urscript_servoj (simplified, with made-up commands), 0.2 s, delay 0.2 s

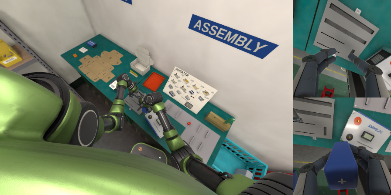R joints -45 10 95 24 -74 141, 404 156 232, 1 -2 -100, -11 -99 2, 35, tips 0 -27 144, 12 26 146, -12 26 146. L joints 20 12 77 39 -101 77, 516 307 149, 0 -1 -100, 5 -100 1, 30, tips 0 24 146, 12 -23 146, -12 -23 146. Torso joints 810. Base. Camera 94 25 1015, 45 18 -87, 36 -93 0
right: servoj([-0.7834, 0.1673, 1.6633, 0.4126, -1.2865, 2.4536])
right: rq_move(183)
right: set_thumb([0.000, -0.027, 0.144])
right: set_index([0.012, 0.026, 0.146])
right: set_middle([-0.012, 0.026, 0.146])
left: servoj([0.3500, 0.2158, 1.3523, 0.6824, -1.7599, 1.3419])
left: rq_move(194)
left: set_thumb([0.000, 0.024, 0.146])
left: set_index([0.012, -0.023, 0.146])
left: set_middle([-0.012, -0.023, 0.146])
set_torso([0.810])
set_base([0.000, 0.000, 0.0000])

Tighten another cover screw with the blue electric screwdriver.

right: servoj([-0.7826, 0.1641, 1.6488, 0.4158, -1.2732, 2.4469])
right: rq_move(213)
right: set_thumb([0.000, 0.001, 0.134])
right: set_index([0.012, 0.002, 0.137])
right: set_middle([-0.012, 0.003, 0.138])
left: servoj([0.3500, 0.2172, 1.3510, 0.6825, -1.7603, 1.3422])
left: rq_move(193)
left: set_thumb([0.000, 0.025, 0.145])
left: set_index([0.012, -0.023, 0.147])
left: set_middle([-0.012, -0.023, 0.147])
set_base([0.000, 0.000, -0.0001])
